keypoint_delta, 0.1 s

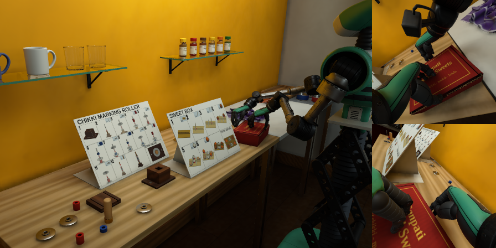R 323 601 1769, -13 93 -34, -97 -20 -17, 0, tips 12 62 116, 20 47 125, 4 40 121, -13 47 122, -27 49 109. L 441 578 1703, 2 100 8, 88 2 -48, 61, tips 15 -15 125, 21 -85 126, 4 -97 125, -12 -88 122, -28 -90 109. Base. Camera 660, 1 32 95, 100 -3 0

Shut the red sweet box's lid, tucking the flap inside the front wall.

R500500500t506508495i499485493m500499500r500500500l500500500 L497505501516496493508505496t500511500i500496500m500508501r500498500l500498499 B500500500
